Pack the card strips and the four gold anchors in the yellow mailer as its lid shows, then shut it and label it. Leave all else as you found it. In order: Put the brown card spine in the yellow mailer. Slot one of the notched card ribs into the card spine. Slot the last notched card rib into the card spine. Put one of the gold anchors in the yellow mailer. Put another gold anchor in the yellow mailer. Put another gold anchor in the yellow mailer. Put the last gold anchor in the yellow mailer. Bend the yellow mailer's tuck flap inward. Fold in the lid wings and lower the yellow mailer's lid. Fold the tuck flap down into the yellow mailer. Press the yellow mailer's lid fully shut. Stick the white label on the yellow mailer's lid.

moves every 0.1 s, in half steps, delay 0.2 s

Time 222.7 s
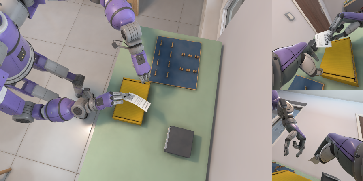C571 R480691308592534521536407491000t511542623i517549624m507545563r490543556e356710292 L497696329507598484462518591017t515476624i515431625m506456574r490460566e448655423

Rt514517493
R500500500503500500500
R500500500511500504500
R500500500522500507500
R500498500529502509500
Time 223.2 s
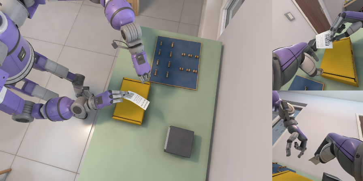C571 R480691308592534522537407490000t511542623i517549624m507545563r490543556e355710292 L497696329507598484462518591017t515476624i515431625m506456574r490460566e448655423

R500498500530502511500
R500498500530502511500
R500498500532502509500
R498498501533502511500
R498498501533502511500
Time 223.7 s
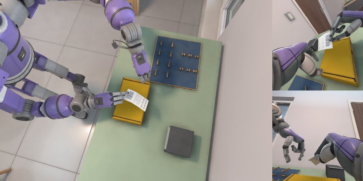C571 R480691309589535530544417467000t511542623i517549624m507545563r490543556e355710294 L497696329507598484462518591017t515476624i515431625m506456574r490460566e448655423

R500498500532502509500
R500498500532502509500
R500498500530502511500
R498498501532502512500
R498498501533502511500e502500511
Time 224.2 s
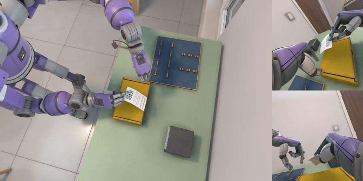C571 R480690309586533538550434444000t511542623i517549624m507545563r490543556e355711299 L497696329507598484462518591017t515476624i515431625m506456574r490460566e448655423

R500498503533502511500
R501500502529502509500
R500500500525502507500
R500500500515502505500
hold
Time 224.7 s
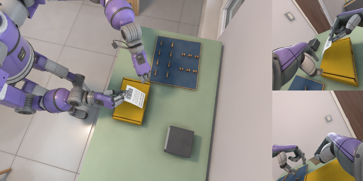C571 R479689310584529546554457427000t511542623i517549624m507545563r490543556e355711302 L497696329507598484462518591017t515476624i515431625m506456574r490460566e448655423

hold
R499510498 L496504483507500502500
R496522498498500501500 L493508464511500504500
R495532497498500504500 L490508448512500505500
R493532498499500508500 L490510448514500507500
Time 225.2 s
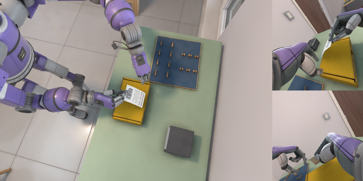C571 R479691310584528546554461425000t511542623i518549624m507545563r490543556e355711304 L496696327506599486462515591017t515476624i515431625m506456574r490460566e449655422

R489532502503500516500 L488512450515500505500
R484530503505500524500 L488514450512500505500
R485530505505500527500e498500470 L489518454508500503500
R490532504506500529500e503498458 L489526457507500502500
R496532501505500524500e510496457 L489532462
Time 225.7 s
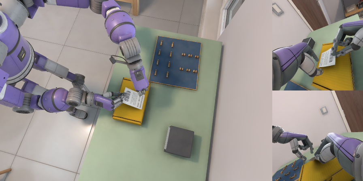C571 R476699310580538547559471424000t511542623i518549624m507545563r490543556e352711303 L493700315501600498462502592017t515476624i515431625m506456574r490460566e453654407

R500530500506500522500e513496460 L490534464
R500520500 L493534477
L497528487
R500500500 L497526497
L500524500
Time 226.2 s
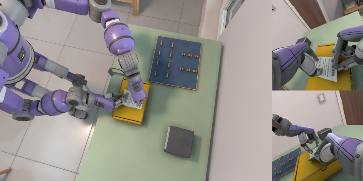C571 R475706310572549549562484423000t511542623i518549624m507545563r490543556e354710294 L491708306500600500462500593017t515476624i515431625m506456574r490460566e452656397

L500514500
Lt500498500
Lt500494499i500503500m500500499r500500499
Lt500491498i501506499m500500497r500500497
Rt510513495i501490495
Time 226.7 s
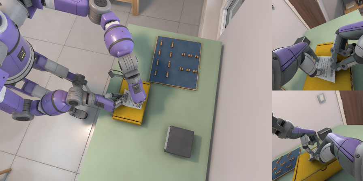C571 R475706310572549549562484423000t511542623i517549624m507545563r490543556e354710294 L491710306500600500462500592018t515476624i515432625m506456574r490460566e452658396

Rt504504499i501496499e501498489 L500512503t500495499m500500497r500500497
R497496500t500499500i500501500 Lt500507502i500496501m500500502r500500502
R497494500i500501500e503496479
Rt501498500i500502500e503498485 Li499495502
Rt502497500i500503500 Lt499508502i499494502
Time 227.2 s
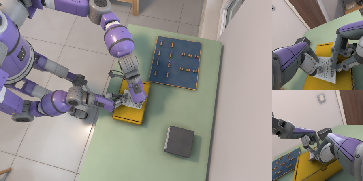C571 R475706310572549549562484423000t510541623i517550625m507545563r490543556e354710293 L491710306501600499462501592009t515469623i516434624m506456572r490460564e451658396

Rt503493500i499508500m500500502r500499501 Lt499508502
R500500500t506486501i499512500r500499505 L500500500500500500500t499508501i499493501
Rt508484502i498511501m500499507r500498506 Li499493501
Rt509484502m500499504r500498506 Lt500506500
Rt508486502i499503501m500499507r500499505 Li500501500
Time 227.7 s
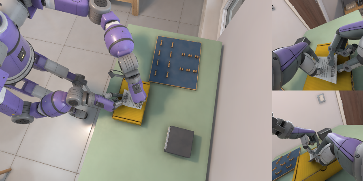C571 R475706310572549548562484423003t511535622i516560624m507545565r490541559e355710291 L491710306501600499462501592019t515476625i515429626m506456574r490460566e452658396

Rt507488502m500500505 Li500503499
Rt506489502i500501500m500500505r500500502 Lt500501500
Rr500500501 Lt499498500
R502498506t504494502 Lt499497500i500501500
R502498509501498502500t503496502 Lt499496500
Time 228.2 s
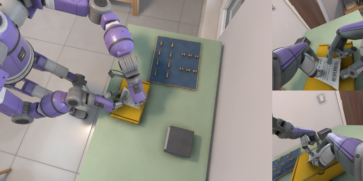C571 R475706310572549548562484423016t517524624i515565626m507543574r490540565e354710291 L491710306500600499462501592023t515481625i515430625m506456574r490460566e452658396

Rt501499501 Lt500496500
Rt498505500 Lt500497500
R500500500t496508499 Lt500497500
Rt496508499 Lt500497500
R498500501 Lt501499500i500498500
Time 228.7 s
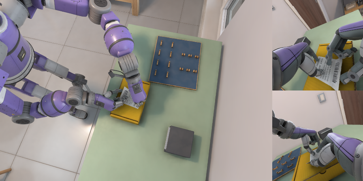C571 R475706311572549549563485424018t518521626i515566626m507544574r490540566e355710291 L491710306501600499462501592020t515478625i515430625m506456574r490460566e452658396

R491498502 Lt501499499
R480496504
R467494508
R456492507497500500500
R455490494489496499500 Lt500501500
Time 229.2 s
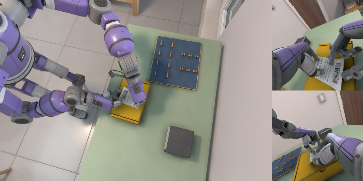C571 R472705312572549549563485424012t515528625i515566626m507544574r490540566e353710291 L491710306501600499462501592019t515477624i515429625m506456574r490460566e452658396

R462488475479490497500 L500500500
R475486458470486496500 L493486501
R485488449466484495500e487468405 L481472503
R490488448464484495500e493460403 L465474509
R491488447464484495500 L451492513
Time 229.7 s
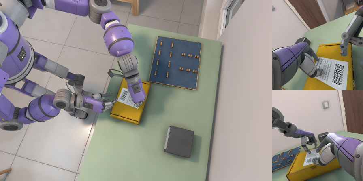C571 R463702306569556546568471432012t515528625i515566626m507544574r490540566e344707283 L490708306501600499462501592020t515477624i515429625m506456574r490460566e452658397

R492486448466484495500 L454514511
R492488448466484495500 L471528506
R491488447465486496500 L487524503
R491490447464486495500
R491490450464484495500 L499502498
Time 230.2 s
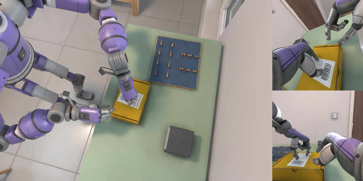C571 R461699292566566536574450455012t515528625i515566626m507544574r490540566e342695260 L481710308501600499462501592020t515477624i515429625m506456574r490460566e451659403

R491490450465484496500
R491488447465484496500
R491490447465484496500 L500500500
R490490448466484495500
R491490450466486495500
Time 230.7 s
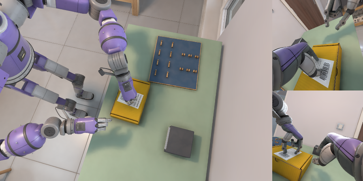C571 R458697278565572522576437484012t515528625i515566626m507544574r490540566e339679244 L480710308501600499462501592020t515477624i515429625m506456574r490460566e451660403

R492492457469488495500
R494492463475490495500
R497496479486494499500
hold
R500500500
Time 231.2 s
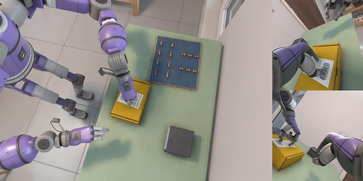C571 R456695267566574510573433510012t515528625i515566626m507544574r490540566e336666237 L480710308501600499462501592020t515477624i515429625m506456574r490460566e451660403

R500500500500500500500
Rt500498500i500502500 L500498500t500503500i500497500
Rt500493500i500507500 L500478500t500509500i500492500
Rt500487500i500513500 L500454503t500514500i500487500
Rt500484500i500516500 L500440524496498498500t500517500i500484500
Rt500482500i500518500 L499446548490498495500t500518500i500483500
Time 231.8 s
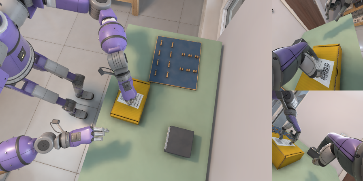C571 R456695266566575510574433511018t515524625i515570626m507544574r490540566e336664236 L480707308501600499462501592028t515482624i515423625m506456574r490460566e451659403

Rt500482500i500518500 L499454569486498493500t500518500i500483499e489486589
Rt500482499i500514500 L499462578483498493500t500516499i500485498e480488596
Rt500483498i500516498 L500466582483496493500i500490498
L500468579485496495500
L498468581485496495500
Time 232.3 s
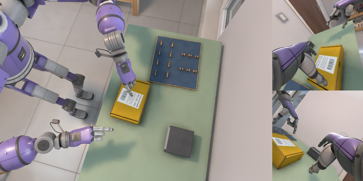C571 R456694266566574510574433511058t515497625i515597626m507544574r490540566e336664236 L480695323506599489461513591068t515510624i515397624m506456574r490460566e449655420

L498466581483496493500
L500468579483498493500
L501468578483498493500
L499472569488498495500
L499478557489498496500
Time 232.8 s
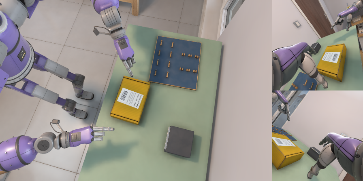C571 R456695266566574510574433511072t515488623i515606624m507544574r490540566e336664236 L481686343513596475459528587072t515512623i515394624m506456574r490460566e439653443

L500486534493498498500
hold
L500500500
hold
hold
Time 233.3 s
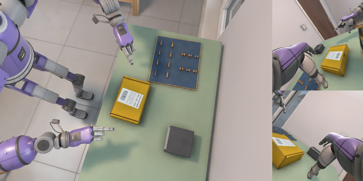C571 R456695266566574510574433511072t515488623i515606624m507544574r490540566e336664236 L481682353516594469458535584072t515512623i515394624m506456574r490460566e430649454

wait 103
L503510479503494503500t500498501i500509502
L508520454508490506500t500492501i500514502e537514457
L512530431513484509500t500489501i500516501e555522432
L514532424515482511500t500487501i500512500e557524419
L512536419516480513500i500511500
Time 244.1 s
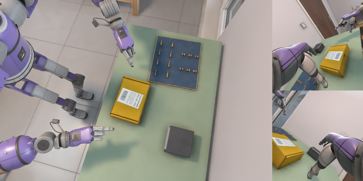C571 R456694267566575510574433511072t515488623i515606624m507544574r490540566e336664236 L481684348514595471455532583066t515510624i515403625m506456574r490460566e433651450

L513532420515480511500i500512500
L513534420516480510500t500497498i500511500
L513534420516480510500t500492499i500505500
L513534420515480511500t500490500i500503500
L513536420515480511500t500489500
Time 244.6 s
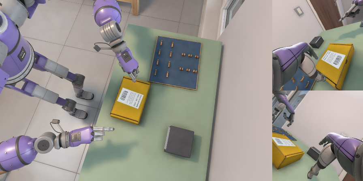C571 R456695266566575510574433511072t515488623i515606624m507544574r490540566e336664236 L484693329508599487438515577042t515496625i515422625m506456574r490460566e447657426

L512544429513482509500t500499500i500503500e515502398
L510548438512484508500t500493499i501510498m500500499r500500499
L507548465t500498500i500501500m500500501r500500501
L501544486t500495500i500498500m500500501
L500538500500500500500r500500501
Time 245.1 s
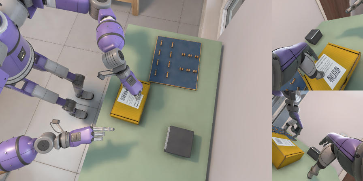C571 R456695266566575510574433511072t515488623i515606624m507544574r490540566e336664236 L487703310499600500426499567029t515486624i515428625m506456574r490460566e451659400

L500530500
L500516500
Li500497501
hold
hold
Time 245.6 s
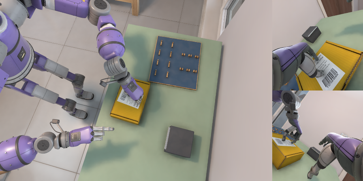C571 R456694267566574510574433511072t515488623i515606624m507544574r490540566e336664236 L488710308499600501425499566024t515481624i515428624m506456575r490460567e450662397

L488506508i500495501
L475500511505500503500
L464500513i500497501
L458506513i500501501
L469518511i500502500
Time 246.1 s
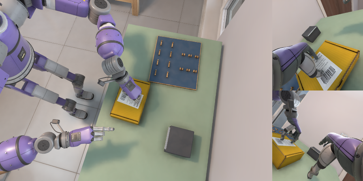C571 R456695266566575510574433511072t515488623i515606624m507544574r490540566e336664236 L485710310499600502425498566027t515481624i515422626m506456575r490460567e450662399

L482528507i501504500
L491530505i502507500
Li502509500
Li502511500
Li503512500
